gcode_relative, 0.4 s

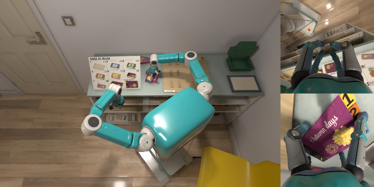R 528 -219 13, -1 -1 -100, 82 57 -1, 109, tips 0 -61 123, 87 0 116, 0 61 123, -86 0 116. L 376 233 162, -1 0 -100, 25 97 0, 22, tips 0 18 123, 18 0 123, 0 -18 123, -18 0 123. Base. Camera -200 444 1327, 42 -29 -86, -59 -81 -1

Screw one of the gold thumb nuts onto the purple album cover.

T1 G91 G1 X0.0 Y0.0 Z0.0 A0.0 B0.0 C0.0 S116.8
T1 M100 (thumb) 0.0 -1.4 0.0
T1 M100 (index) 3.2 0.0 -2.6
T1 M100 (middle) 0.0 1.3 0.0
T1 M100 (ring) -6.6 0.0 -5.0
